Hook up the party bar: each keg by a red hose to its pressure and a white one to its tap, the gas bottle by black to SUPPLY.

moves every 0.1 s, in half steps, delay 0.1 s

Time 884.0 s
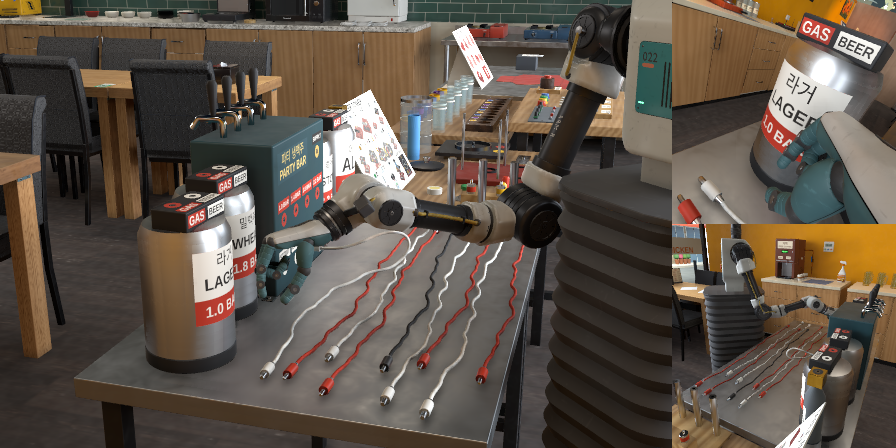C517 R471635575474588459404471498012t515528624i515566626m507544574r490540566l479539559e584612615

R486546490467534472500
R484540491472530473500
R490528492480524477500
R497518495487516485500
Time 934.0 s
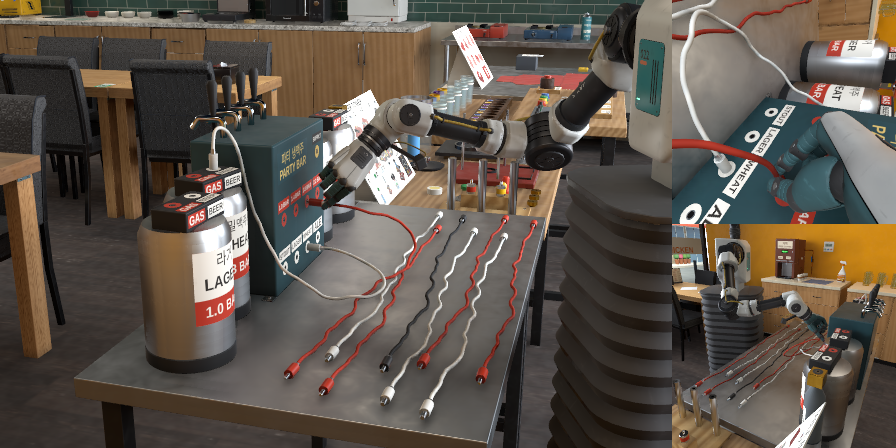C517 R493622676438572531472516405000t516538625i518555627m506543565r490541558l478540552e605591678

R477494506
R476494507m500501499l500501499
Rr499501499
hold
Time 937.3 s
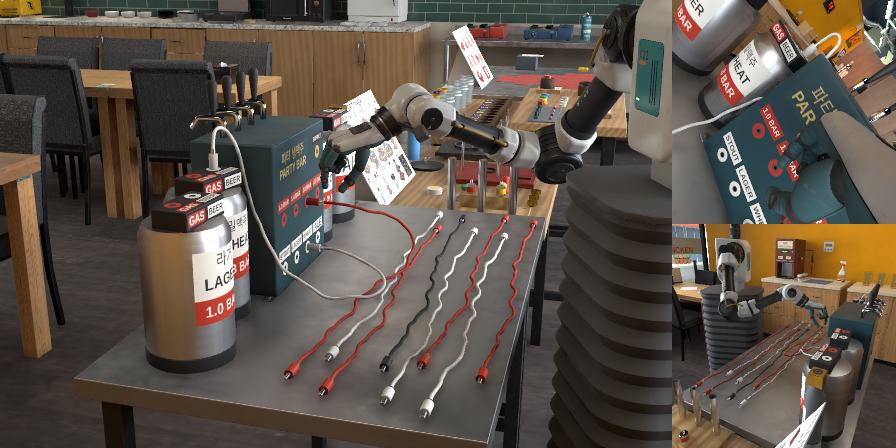C517 R497609660465593507412469465011t515528624i515565625m506544574r490540566l479539559e610597673

hold
R501496497
hold
B500500501
B499504509
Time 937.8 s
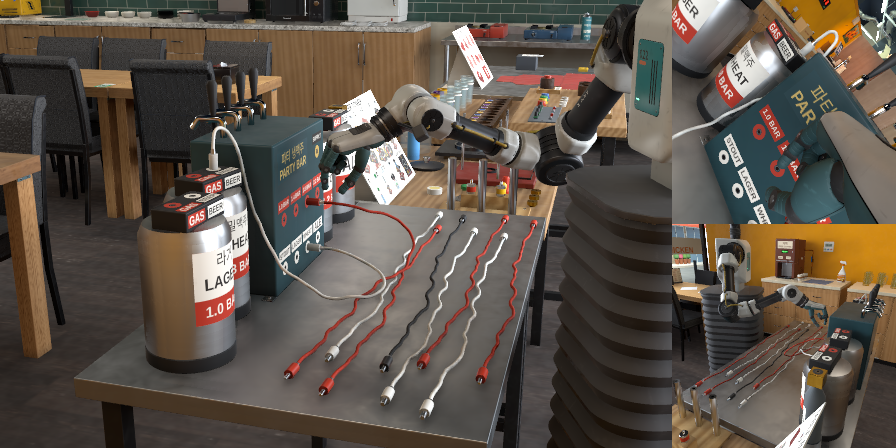C517 R497609659465593506411469466011t515528624i515565625m506544574r490540566l479539559e610597673

B498511524
B497518540
B496523553
B495527563
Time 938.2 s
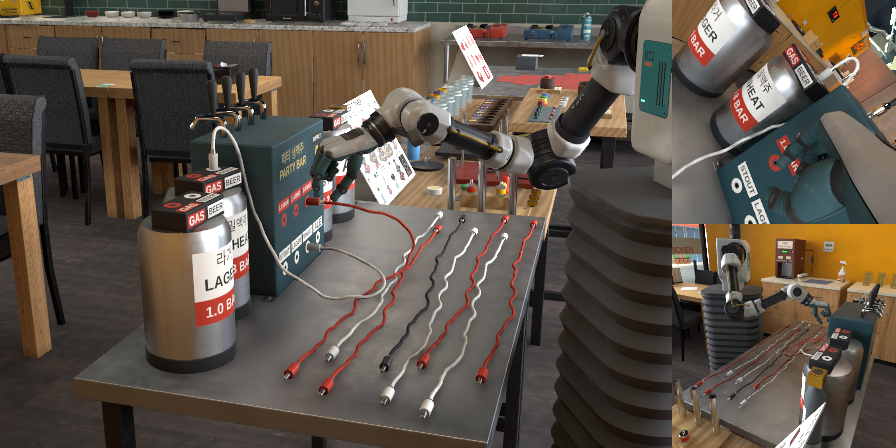C517 R490609637464593502416469456011t515528624i515565625m506544574r490540566l479539559e601598662

R501498497500502500500 B495529567
B495529567
B495526560
B496523552
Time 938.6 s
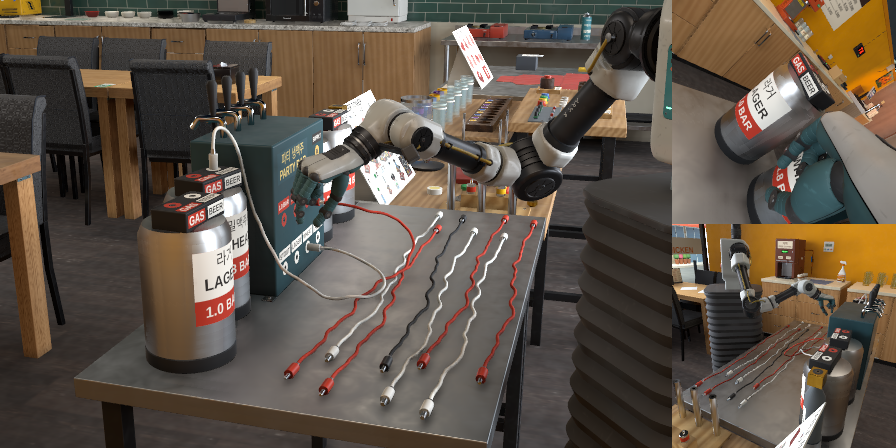C517 R485609595464593496425469441011t515528624i515565625m506544574r490540566l479539559e589598642

B497517539
B498509521
hold
hold
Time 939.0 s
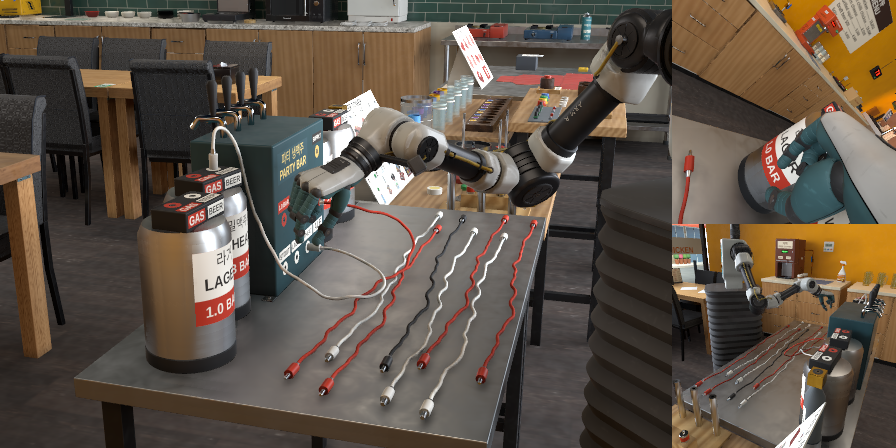C517 R486609579465593493430469436011t515528624i515565625m506544574r490540566l479539559e585597634

hold
hold
hold
hold
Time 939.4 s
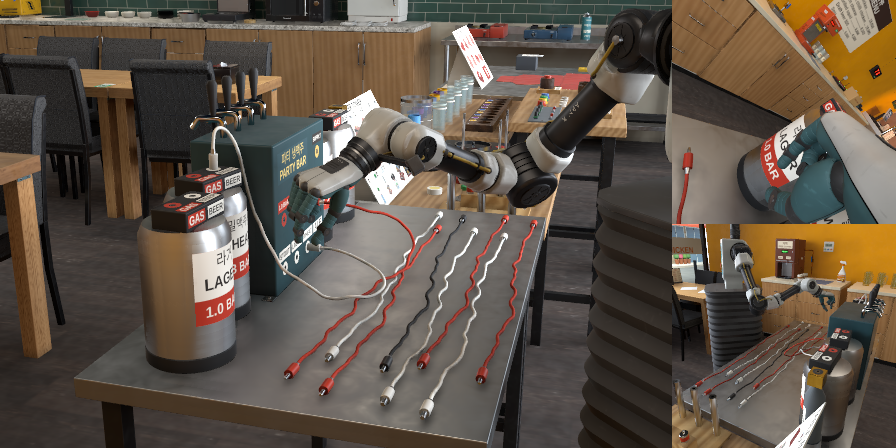C517 R485609580465593493430469436011t515528624i515565625m506544574r490540566l479539559e586598634

R503496498
hold
hold
hold
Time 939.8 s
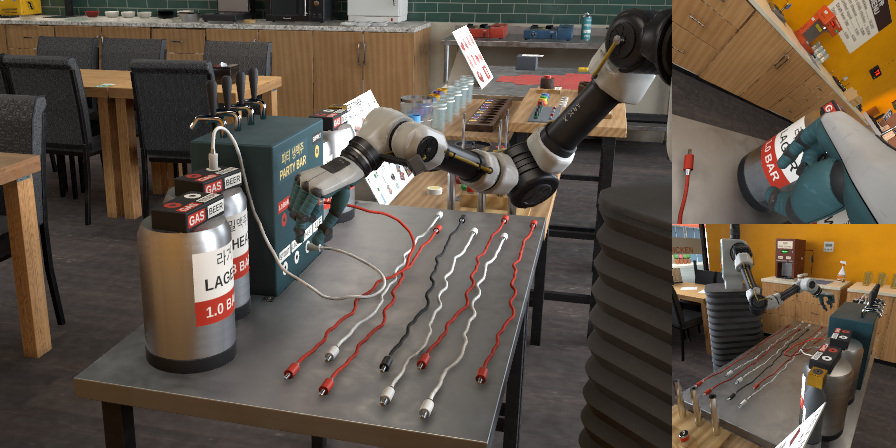C517 R486609580465593493430469436011t515528624i515565625m506544574r490540566l479539559e586598634

R501504494495506496500
R500514493488512493500
R498530489479522487500
R496540486472530483500
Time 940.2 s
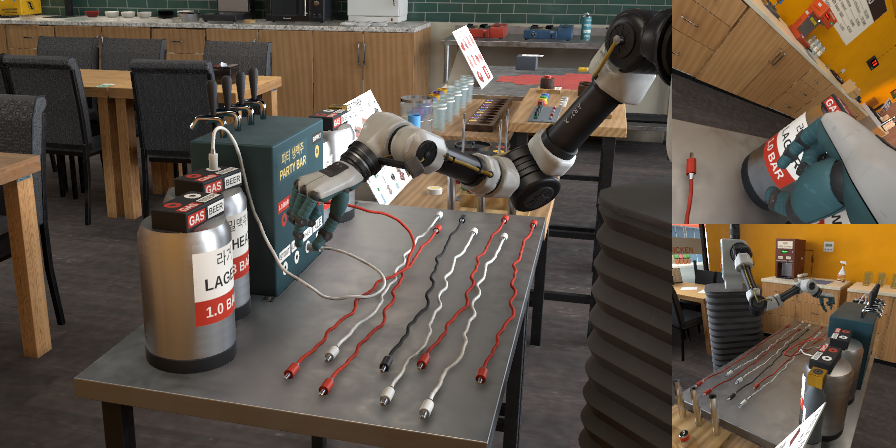C517 R485613578469594488423468445011t515528624i515565625m506544574r490540566l479539559e587600631

R496546483469534482500
R496548483468536481500
R496552483468536481500
R496550483468536481500
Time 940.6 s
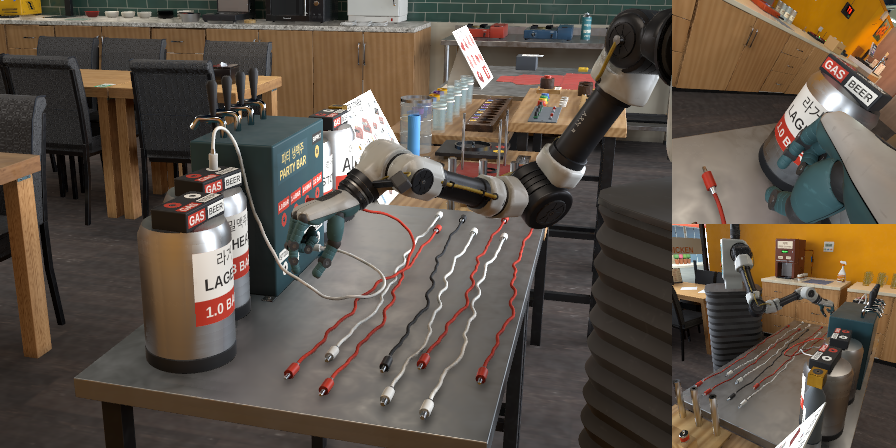C517 R484624575477593472408470475011t515528624i515565625m506544574r490540566l479539559e590606622

R498552482468536481500
R498554482468538481500
R499556484469538480500
R500554486471538481500
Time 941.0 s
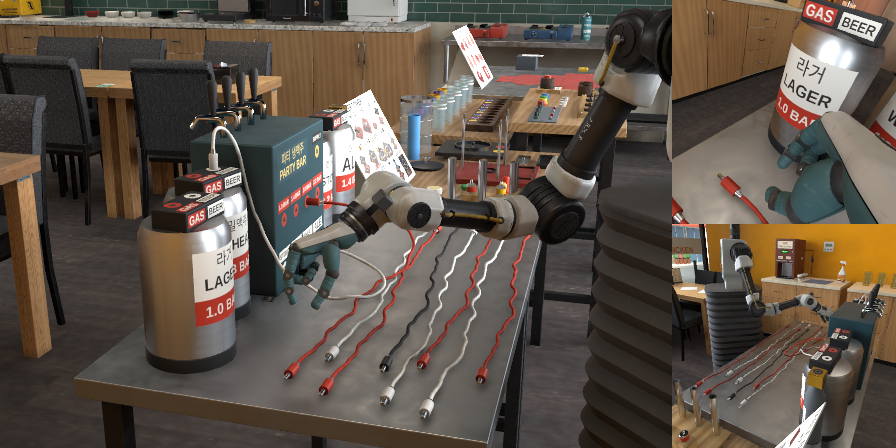C517 R484636571481587455402483508011t515528624i515565625m506544574r490540566l479539559e593610613

R499550488473536482500
R502546492477532484500
R502532496483524490500
R503522498488516493500
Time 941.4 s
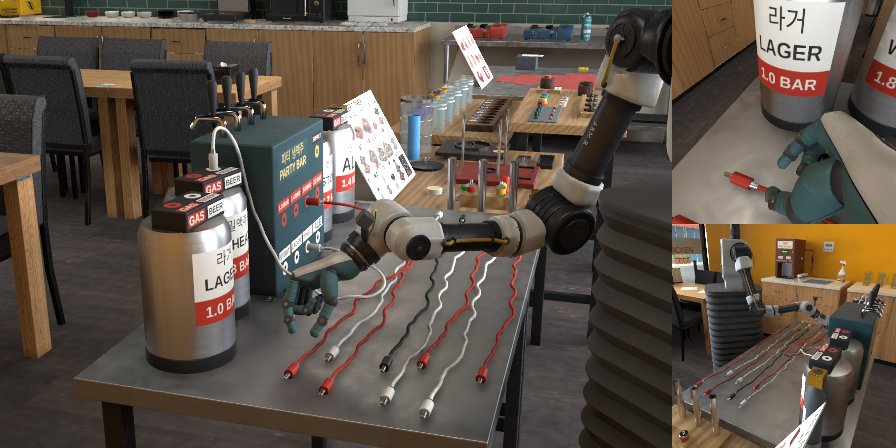C517 R483646569479581445405498532011t515528624i515565625m506544574r490540566l479539559e595612607

R502508499
R502500499
R502496499500500500500
hold
R501496497
R495500482
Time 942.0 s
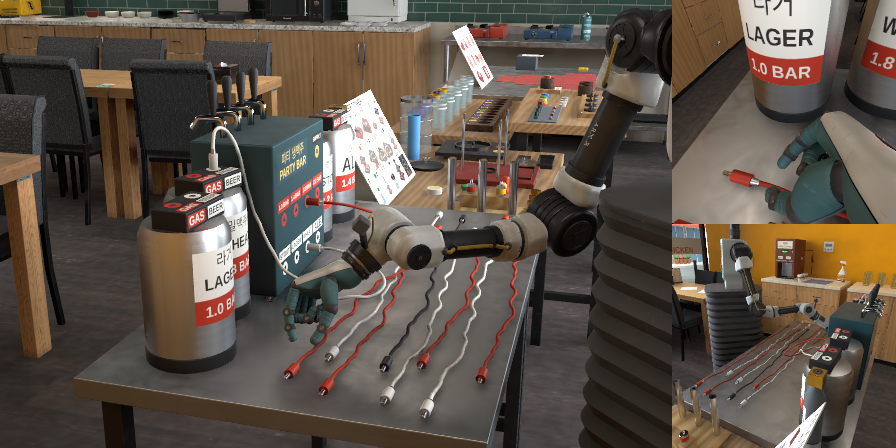C517 R483647568479580444406500535011t515528624i515565625m506544574r490540566l479539559e596612606

R489504466
R484512455
R484520455500498500500
R489524466
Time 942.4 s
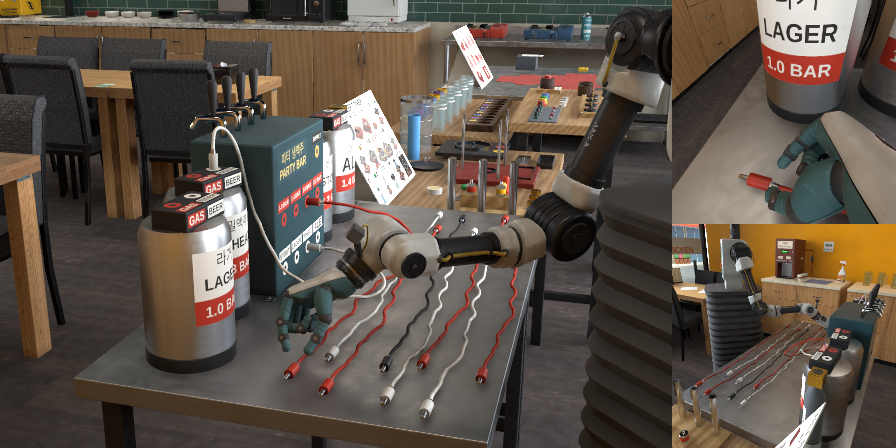C517 R480651560479580443406500534011t515528624i515565625m506544574r490540566l479539559e592612597

R497520481
R500516493
R501512497
R502506499
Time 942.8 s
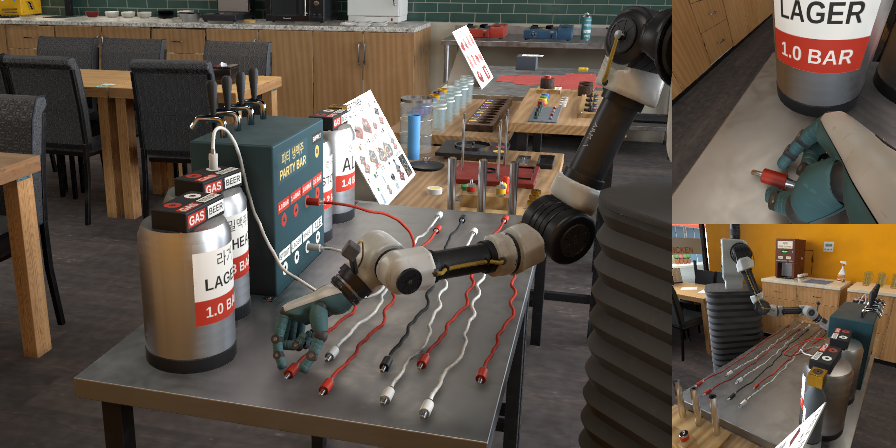C517 R479655558480580443406500534011t515528624i515565625m506544574r490540566l479539559e591611594

hold
Rt500505500i500496500
hold
Ri500496500
Rt499504500i500495500
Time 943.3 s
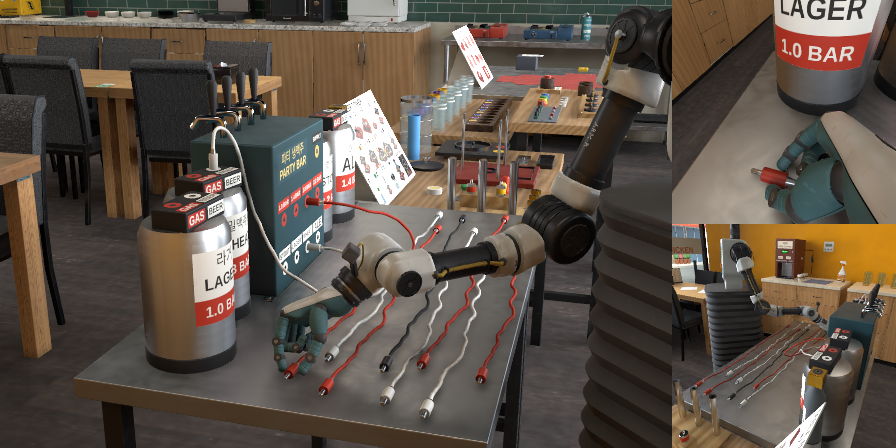C517 R479655558479580443406500534006t516532624i516562625m506544574r490540566l479539559e591611594

Rt499504500
Rt499501500i500499500
Rt500507498i501493498m500500499r500500499
Rt500513495i502487495m500500497r500500497l501500497
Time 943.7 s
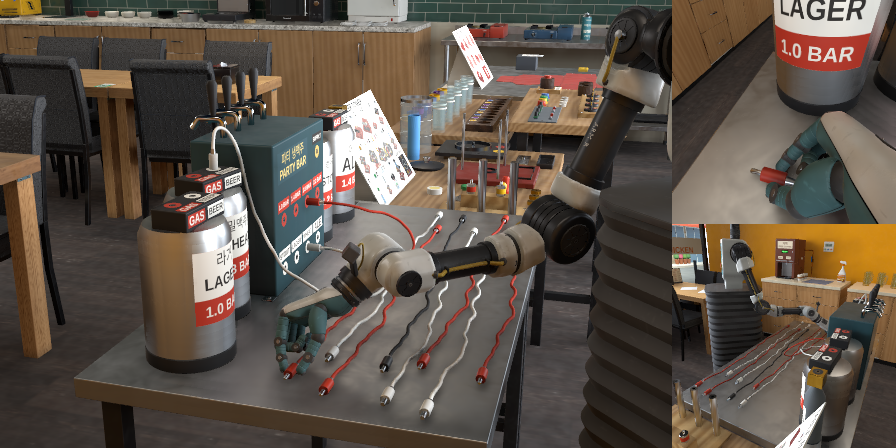C517 R479655558479580443406500534005t516533625i515561626m506544574r490540566l479539559e591611594

Rt501516494i503484494
R502492499m500500497r500500497
R502482499t501517494i503485494m500500497r500500497l501500497
R502468499t500512497i501489497m500500497
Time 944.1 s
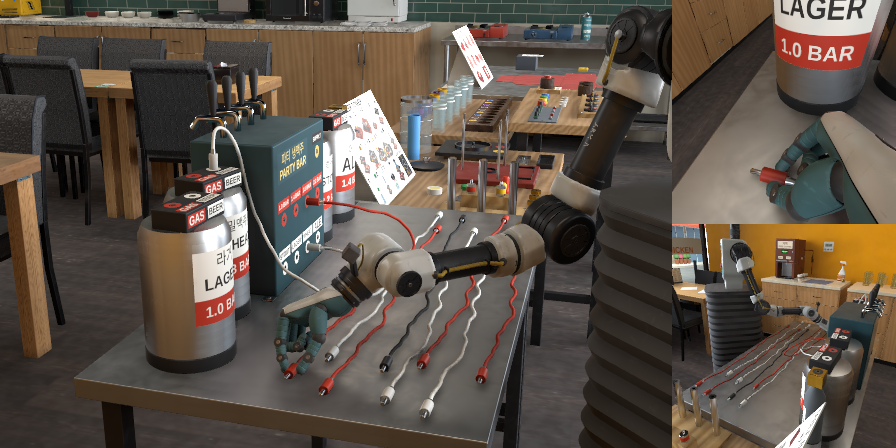C517 R479655558480580443406500534003t516534624i516559625m506544570r490540563l479539556e591611594

R502462499t500507498i500493498m500500497r500500497
R502474499m500500497r500501497l500501498
Rt501508498m500500497
Rm500500497r500501498
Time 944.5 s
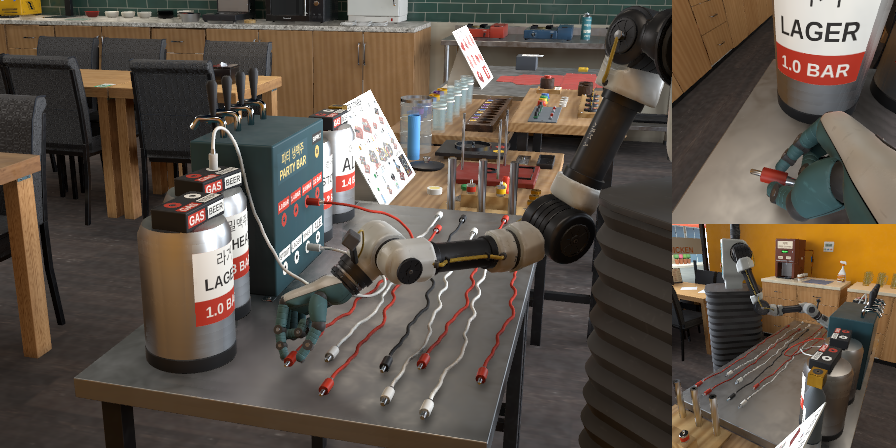C517 R479650558479580443406500534004t515533624i516560626m506544567r490540559l479540553e591611595

Rl500501499
R502492499
R503480501502498503500t501509497i501492497m500501499r500501499
R501464502505494511500r500501499l500501499
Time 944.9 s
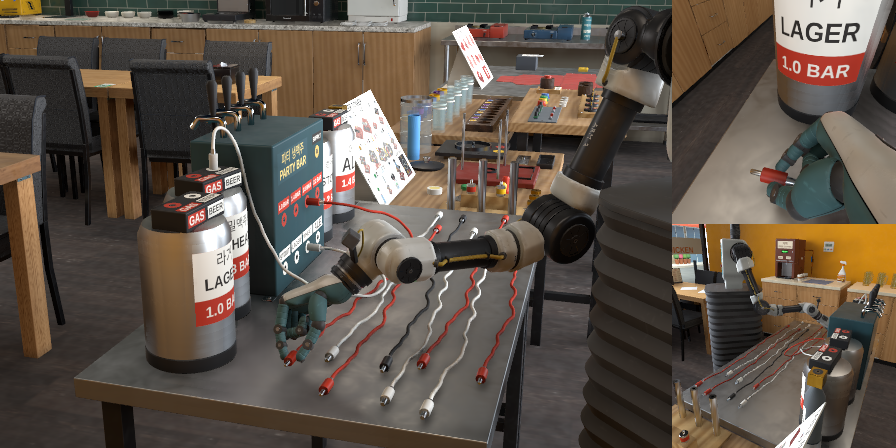C517 R479649557479580443406500534003t515533624i516560626m506544564r490541558l479541552e591611595

R500450507514488524500m500500499
R499440513522482536500m500500499r500501499
R498434518526480543500
R497432524529480543500
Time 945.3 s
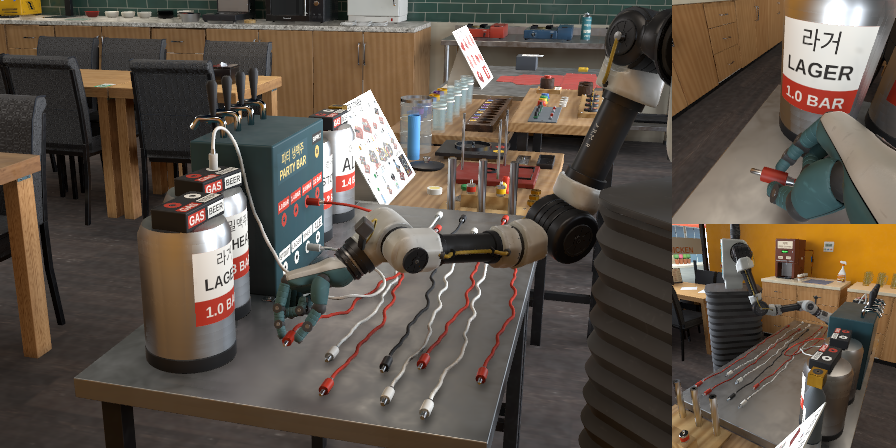C517 R478639560469581451405477523004t515534624i516560625m507545563r490542557l478542551e595613600

R496432527532482541500r499501499
R496432529534482540500t502511497i502490497
R494432531538484539500t502513496i502488496
R492432534542488537500t502515495i502486495
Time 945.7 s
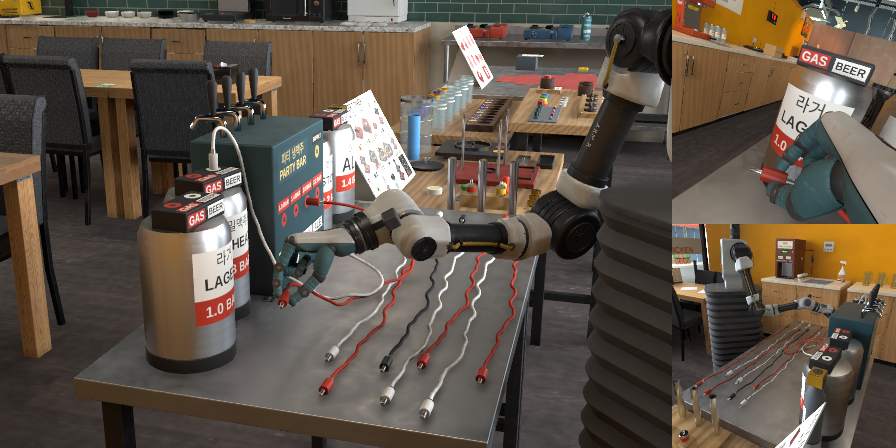C517 R476624567450579465415447501004t516534624i516560625m507545563r490543556l478542551e597612607

R490430536544490533500t501517494i502484494
R491428537546492529500t501519494i503483494
R488426539548498525500t501519493i503482493
R485424542550502524500
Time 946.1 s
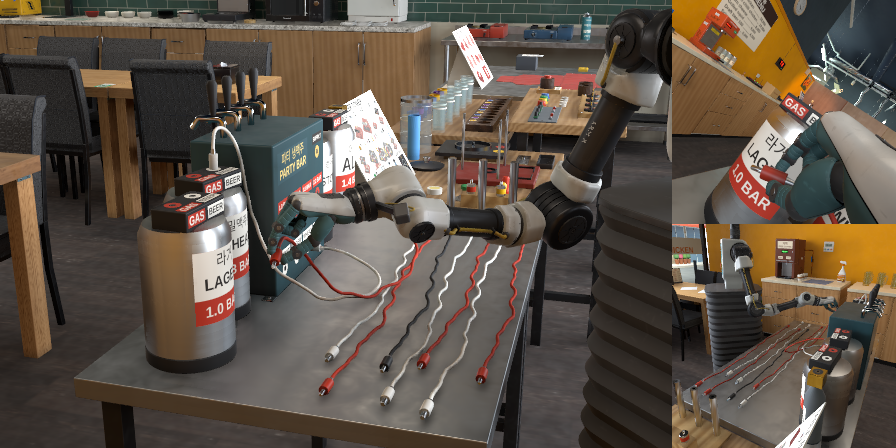C517 R473610576433573487431433474003t517535624i516559625m507545563r490543556l478542551e594610615

R480420545552508520500
R473420549553514515500t500513496i502487496
R462418555552522509500t499508498i501492498
R453420558548528504500
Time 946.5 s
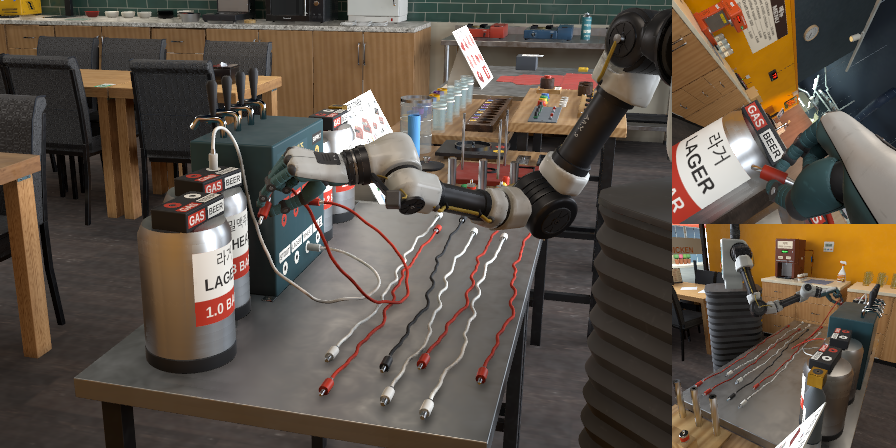C517 R467593588425563519437438454003t517535624i516560625m507545563r490543556l478542551e586606617

R439424560545532496500t499509497i501490497
R428434561543532488500t499512496i502488496
R424450559539532479500t499514495i502486495
R427468556536530471500t500515495i503484494
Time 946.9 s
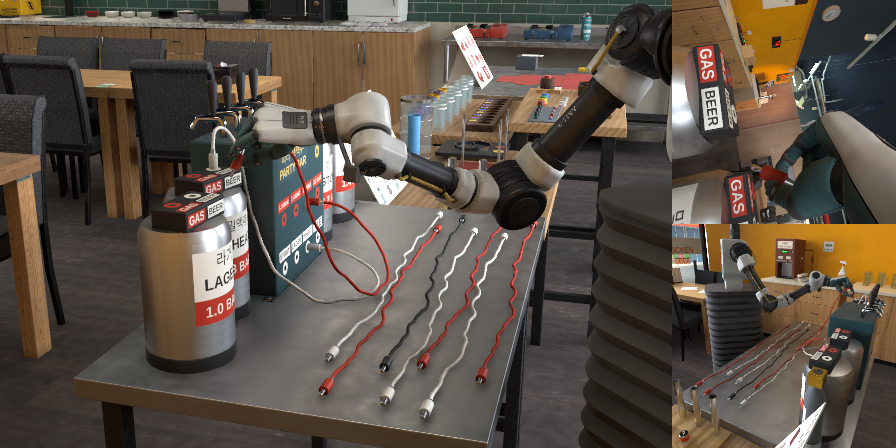C517 R453578603436554555423458452003t517534624i516560626m507545563r490543556l478542551e567596606

R439486549533524466500t500517494i503483494
R451498542527518465500t500519493i503481493
R470504530517510472500
R483504518511504481500
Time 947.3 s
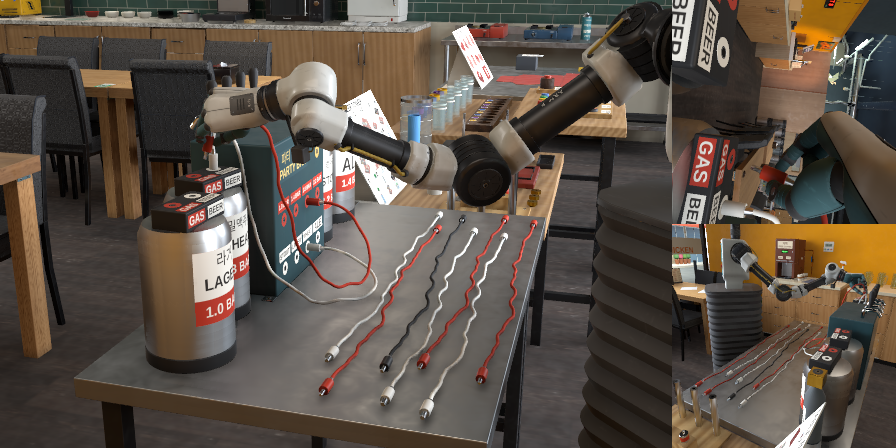C517 R441576614460552575409489460003t517534624i516559625m507545563r490543556l478542551e553582596

Rt500516495i503484494
R500498500t499514495i502486495
R503498498500500500500t498508497i501492497
hold
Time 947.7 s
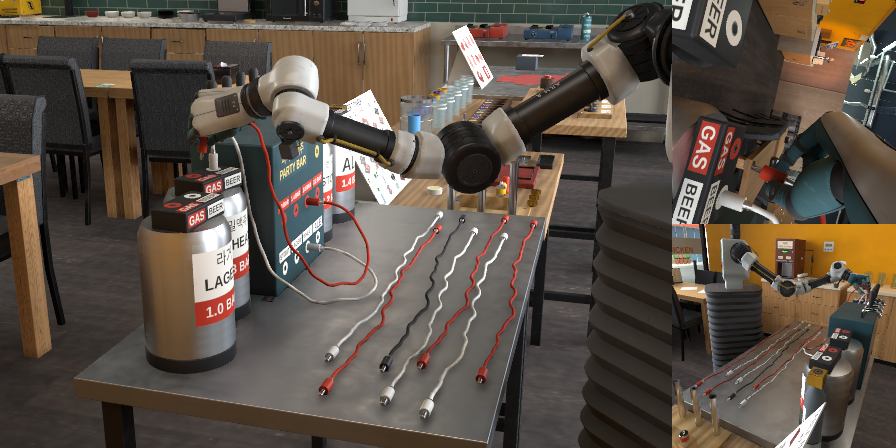C517 R440577616464552578408496461003t517534624i516559626m507545563r490543556l478542551e552580595

hold
hold
hold
hold
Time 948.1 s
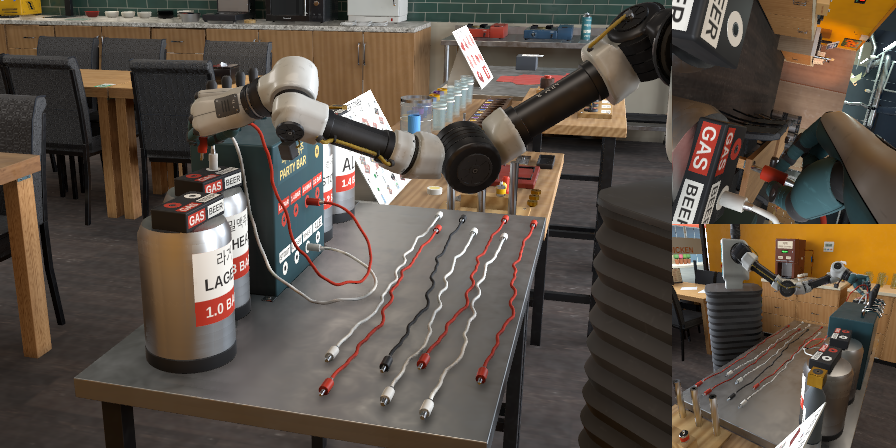C517 R440577616464552578408496461004t516534624i516560625m507545563r490543556l478542551e552580595

hold
hold
hold
hold
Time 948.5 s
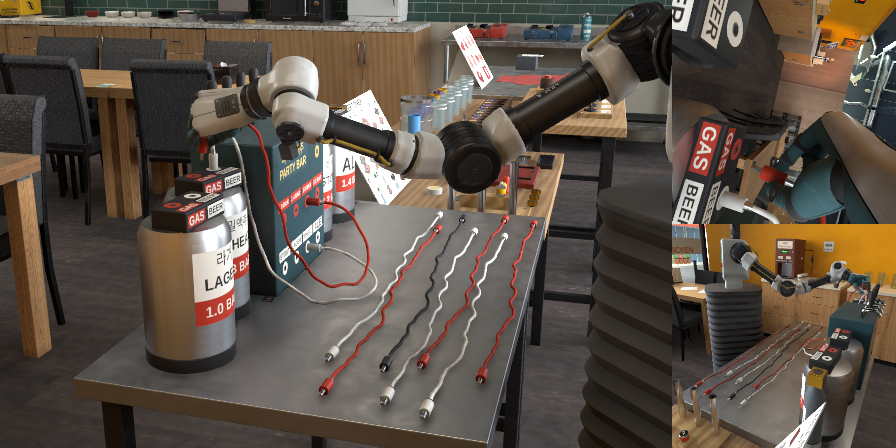C517 R440577616464552578408496461004t516534624i516560625m507545563r490543556l478542551e552580595

hold
hold
hold
R488502493504500492500
R475508488507500486500
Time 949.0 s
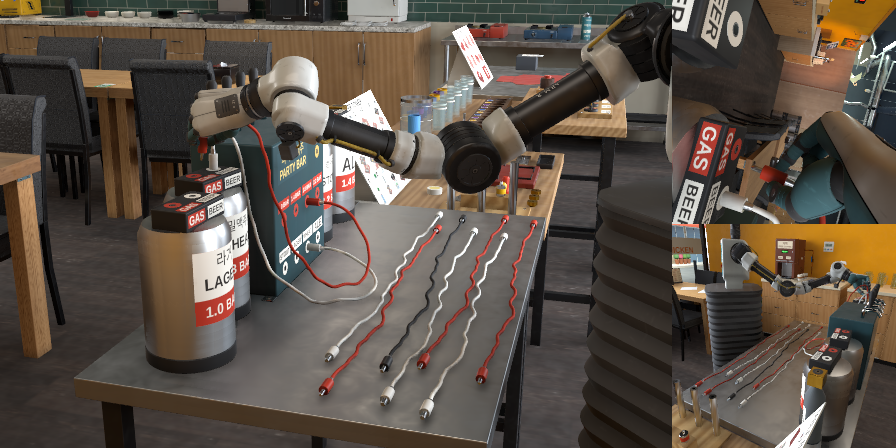C517 R439578616466552578408498461004t516534624i516559625m507545563r490543556l478542551e551578594

R478514486507500486500
R488518489505500487500t499511497i502489497
R498514497t499509498i502491498
R502510499
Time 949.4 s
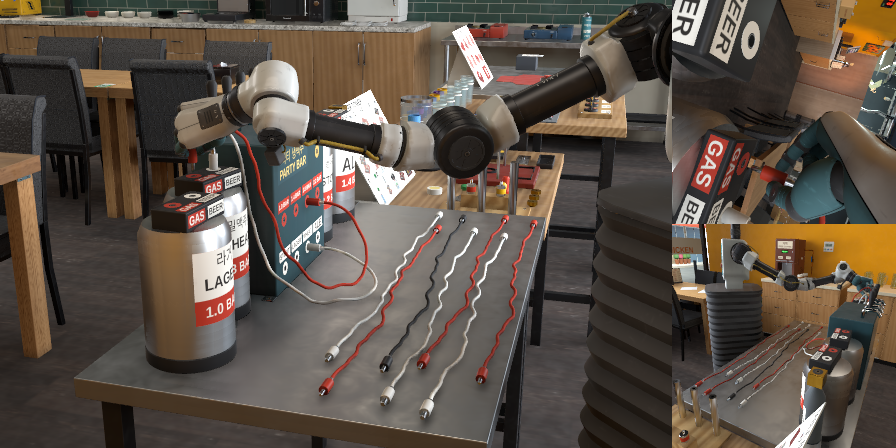C517 R435581614471552580408508461004t516534624i516560626m507545563r490543556l478542551e547572589

R504510499i501491497
R504506499
R503504498
R503502498
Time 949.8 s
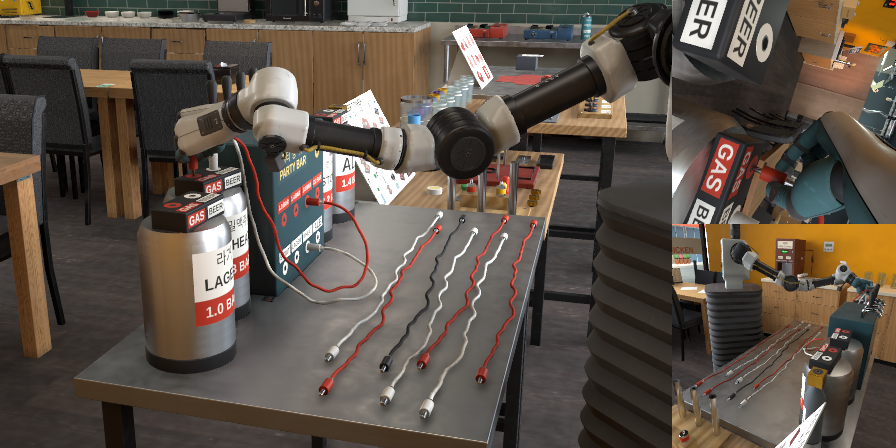C517 R435584614470552580408508461004t516533625i516559625m507545563r490543556l478542551e547573589

hold
hold
hold
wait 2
Rt500513496i502489496
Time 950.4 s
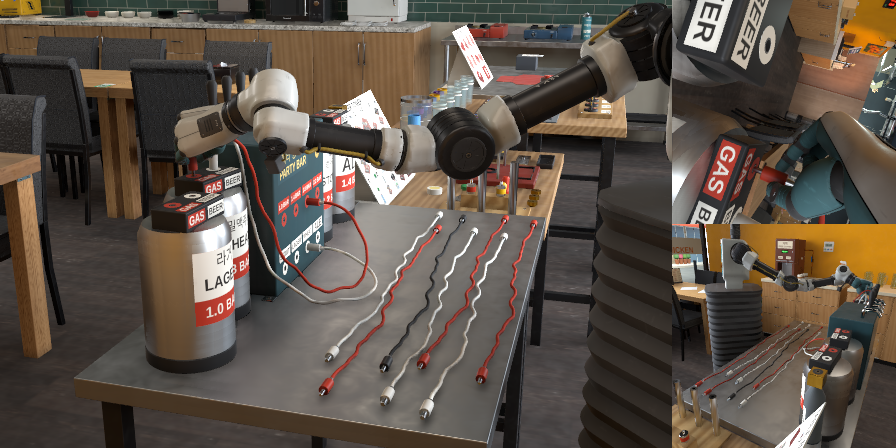C517 R435584614470552580408508461004t516533625i516559625m507545563r490543556l478542551e548573589

R506498501t500515495i502487495
Rt501516494i503485494
R503500501t501518494i503483494
R503500501501500502500t501519493i503481493
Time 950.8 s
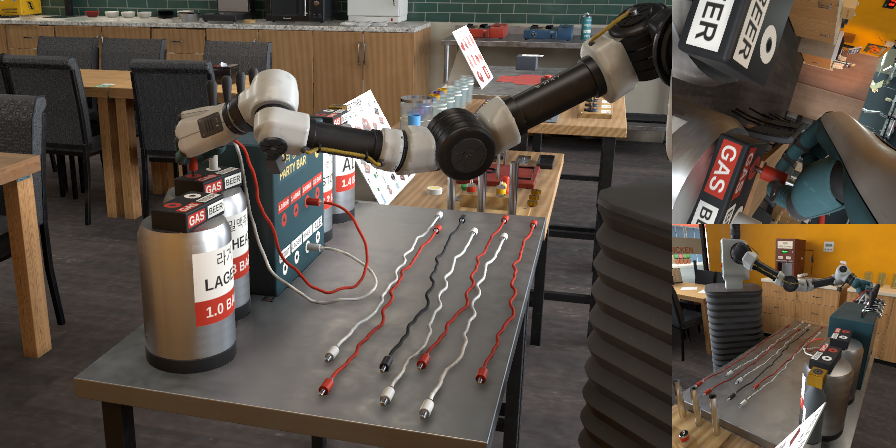C517 R435584614470552580408508461003t516534624i516559625m507545563r490543556l478542551e548573590

R504500499499500503500
R504502499
R506504501498500504500t502519493
R506508501498500504500
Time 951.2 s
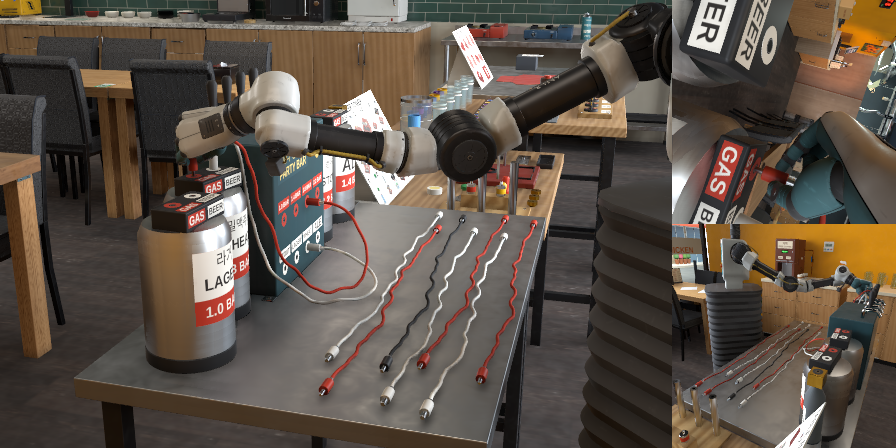C517 R435585614469552580408505461003t515535624i516559625m507545563r490543556l478542551e548575590

R506512501498500504500
R504514502498500504500
R504516502496500505500
hold
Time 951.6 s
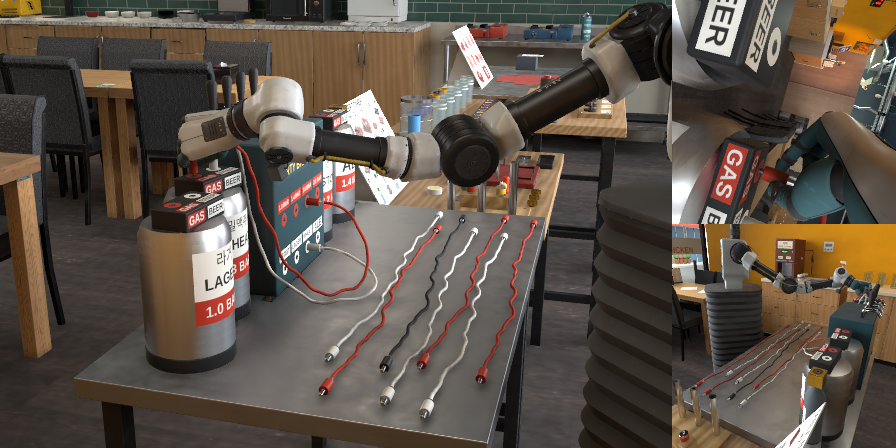C517 R436586614466552579408501461002t514535624i516560625m507545563r490543556l478542551e550577591

hold
R500500500503502493500
R499494498505502489500
R499492498503500491500
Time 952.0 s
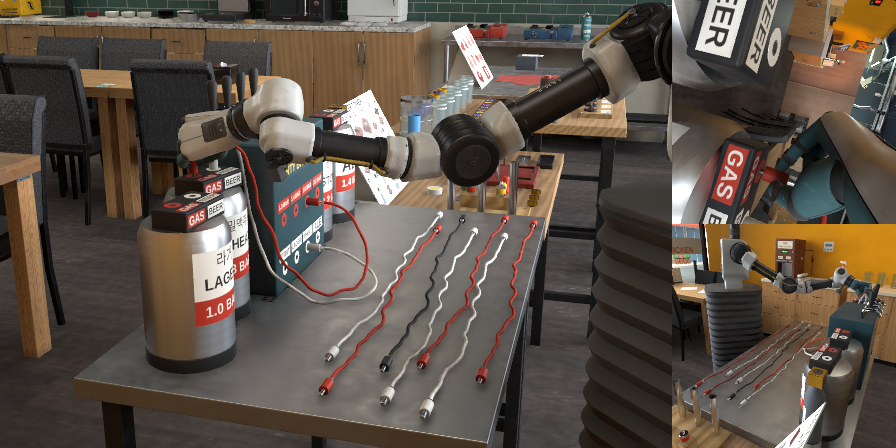C517 R435586614469552580408504461002t515535624i516559625m507545563r490543556l478542551e549575590

hold
R504494499t504519493
Rt503513496i502487495
Rt503508498i502492498
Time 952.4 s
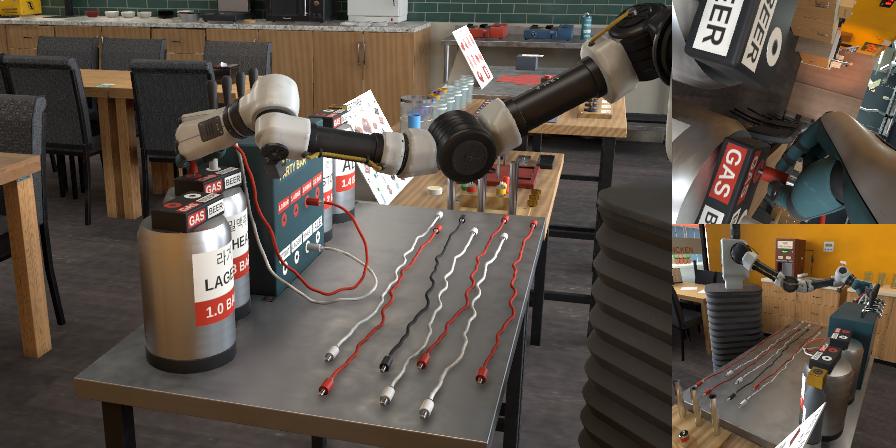C517 R435586614470552580408506461003t516535624i516559625m507545563r490543556l478542551e548574590

hold
Rt501507498i501494498
R502498499t500503499i500497499
R502496499498500501500t499499500i499501500
R503486501487500506500t500497500i499503500
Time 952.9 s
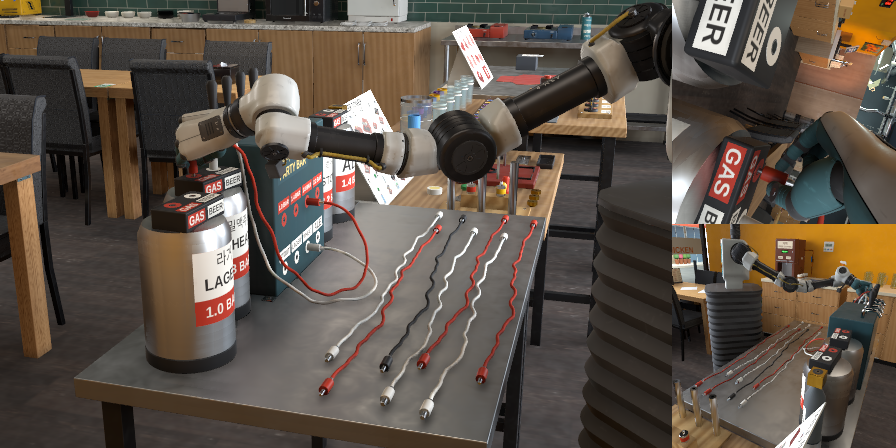C517 R435586614470552580408506461004t516533624i516560626m507545563r490543556l478542551e548574590

R503474505478500510500i499503500
R503466508475500512500
R503468508476500511500
R504480502486500507500
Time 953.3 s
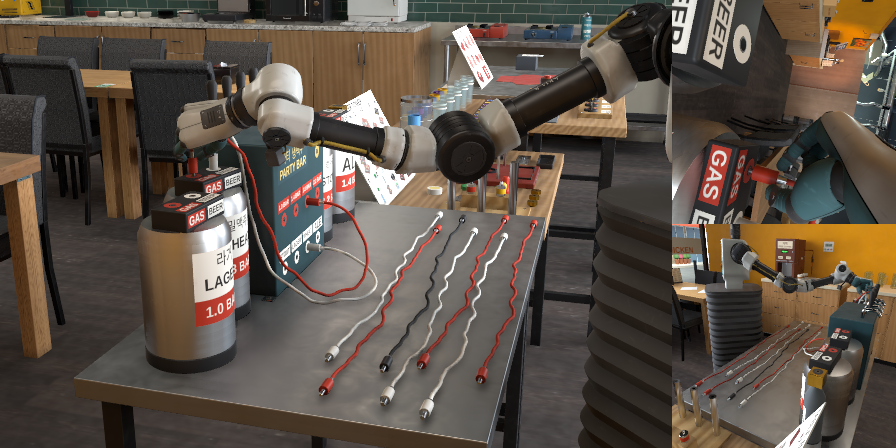C517 R435582615465561571408493461009t516530625i515563626m507545563r490543556l478542551e549575594

Rm500499503r500498502l500499502
R503496498498500501500t500499500m500498504r500498504l501498503
Ri500501500m500499507r500498507l501498505
Rt499499500m500501505l500499503
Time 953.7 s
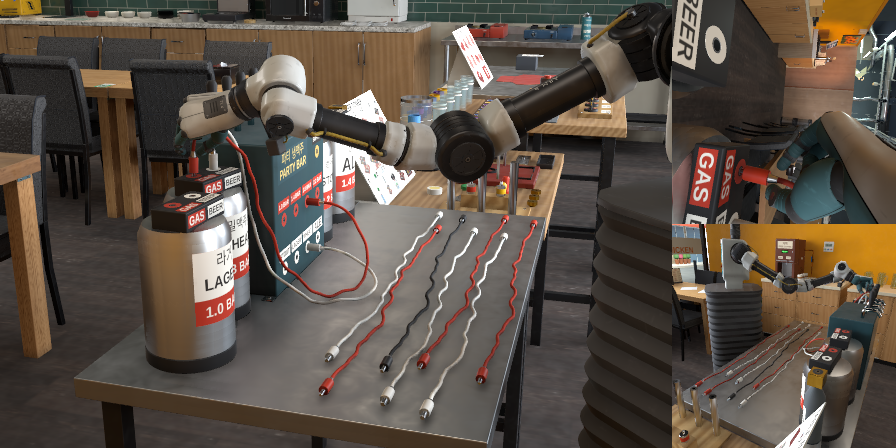C517 R435581615464564568408489462008t516530624i515564626m507543566r490541559l478540553e549575595

Rm500500504
Rm500500502r500500502l500500502
Rm500500502r500500502
R504494499m500500502r500500502
Rm499500502r500500502l501500502
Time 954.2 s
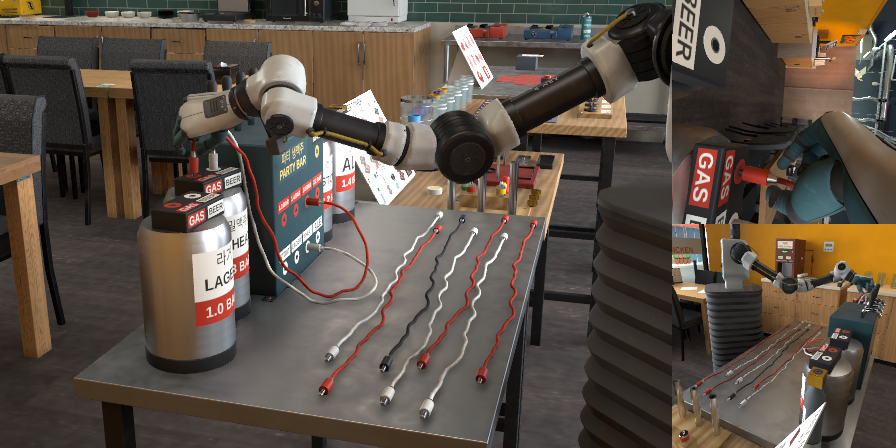C517 R435580615464564568408489462009t515530624i515564626m507544571r490540565l478539558e549575595

Rm499500502
hold
hold
R506498501m500500501
R507500503t500505500i500494500
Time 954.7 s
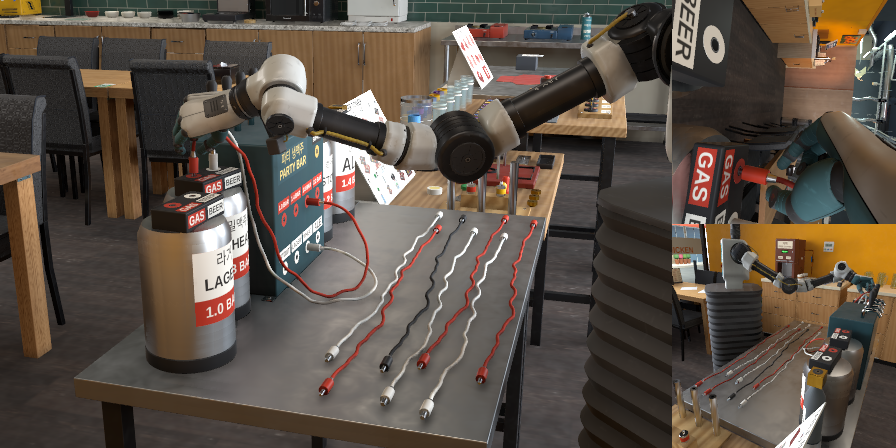C517 R435580615464564568408489462009t515530624i515564626m506543574r490541566l479539559e549576595

hold
Rt500505500i501493500
Rt500505500i501493500
Rt500504500i501494500
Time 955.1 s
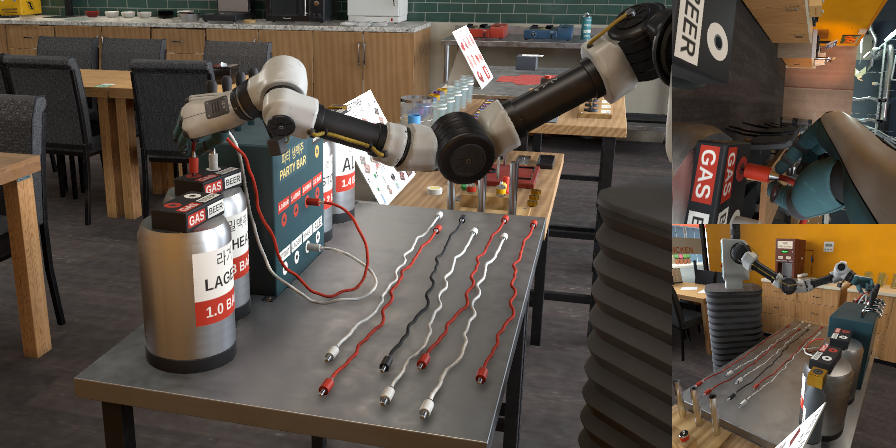C517 R435581615464564568408489462000t515535625i516557626m506543574r490541566l479539559e549576596

Rt500505500i501494499
Rt500507498i501491497m500500499r500500499
Rt501513496i502485495m500500497r500500497l500500498
Rt502518494i503481493
R501498497t502518494m500500497r500500497l501500497
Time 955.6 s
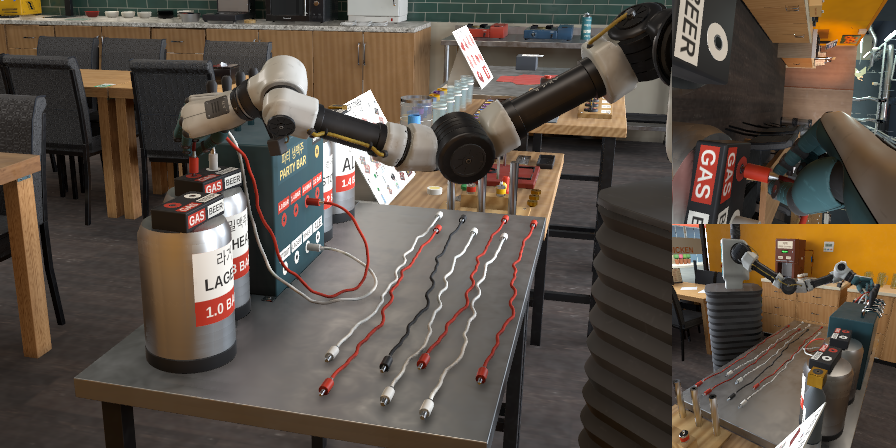C517 R435581615464564568408489462000t515536625i516554626m506544572r490541565l479539558e549576596

R499500496i504481492m500500497r500500497
Rt502519493m500500497l501501498
R502502496t502520493i504480492m500500497r500500497l500500498
R504510499m500500497l500500498
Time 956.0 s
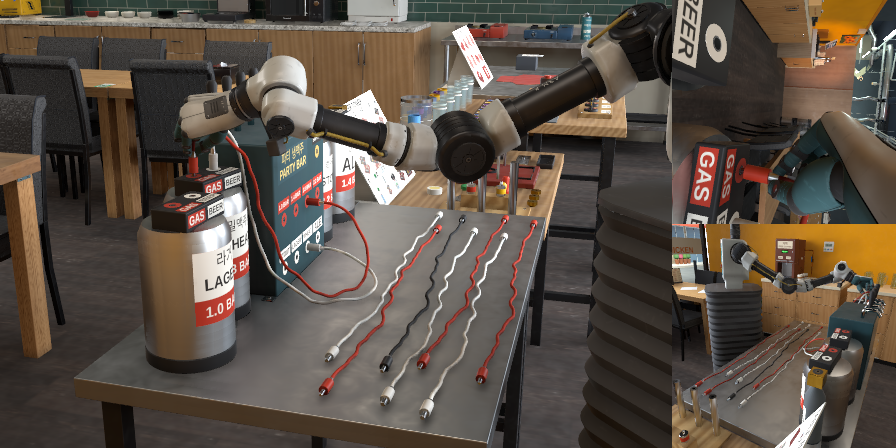C517 R435581615464564568408489462000t515536625i516553626m506544569r490540561l479540555e549576595

R506520501m500500497r500501497l500500498
R507528503m500500497r500501497l500501498
R506534501
R506540501i504478491m500501498r500501498l500501498
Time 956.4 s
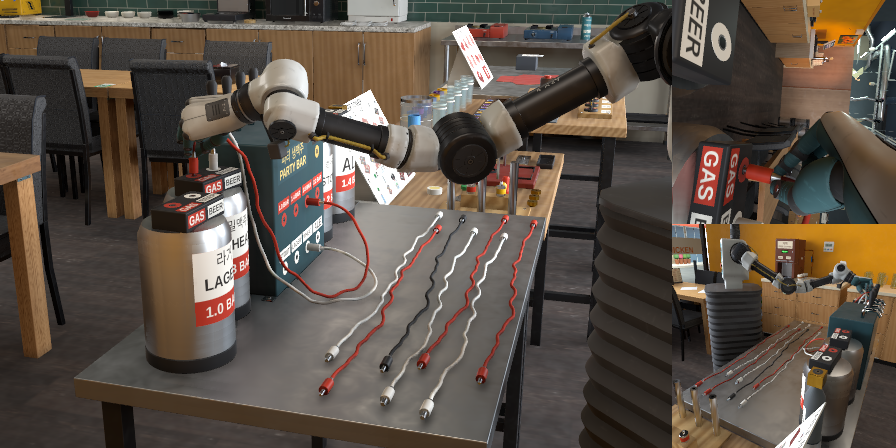C517 R435582615463563568409488461000t512538624i516555626m506544565r490541558l478540553e550577596

R505546504
hold
R504540502m500501499r500501499l500501500
hold
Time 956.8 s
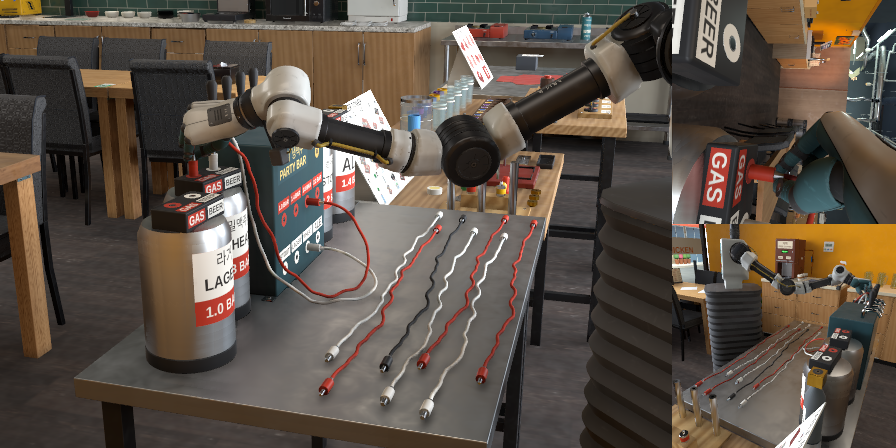C517 R435583615462562568409487461000t511540624i516557627m506545564r490542557l478541551e550578596

hold
hold
hold
hold
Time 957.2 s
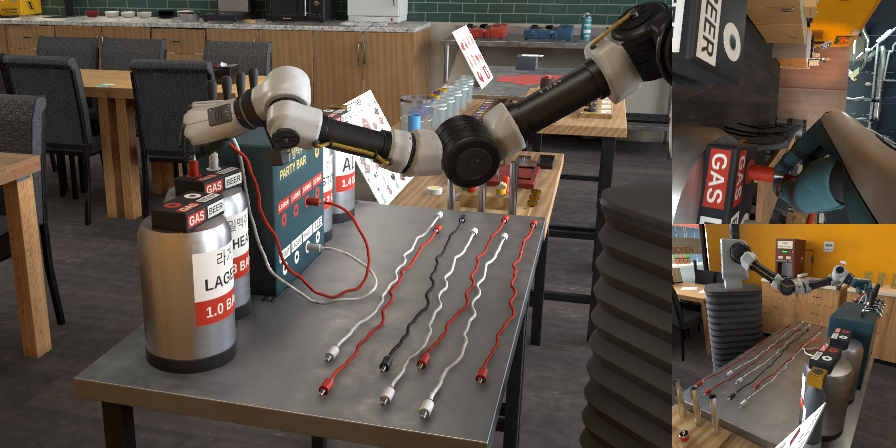C517 R436583615462562568409487461000t511540624i516557627m506545563r490543556l478542551e550578596

hold
hold
hold
hold
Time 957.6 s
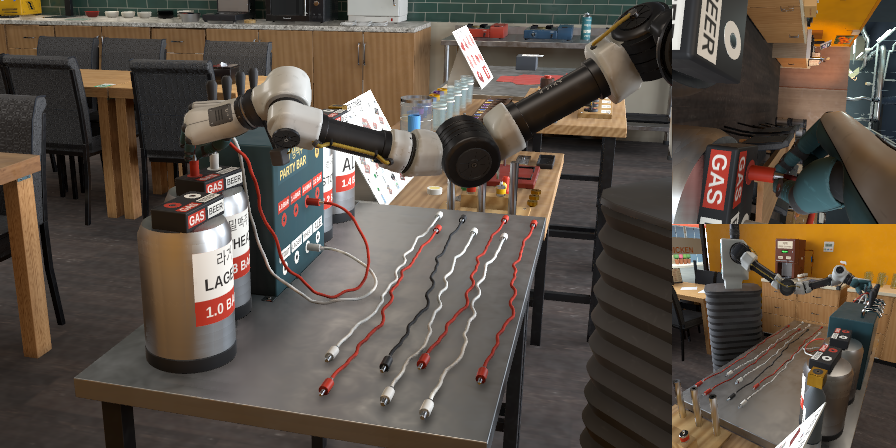C517 R436583616462562568409487461000t511540624i516556627m506545563r490543556l478542551e551578597

hold
R501524497
R499514496
R497506492
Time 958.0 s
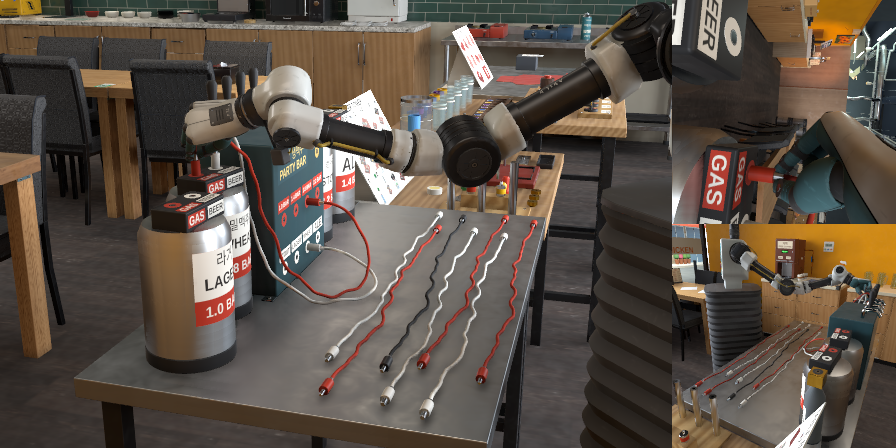C517 R436583616463563569409487462000t511539624i516556627m506545563r490543556l478542551e550578597

R499498491i504478491
R501496490t505512496i502486495m500499502r500499502l501499501
Rt504501498i500499498m500498507r500499504l501499503
Rt504494500i499509499m500499507r500499506l501497506
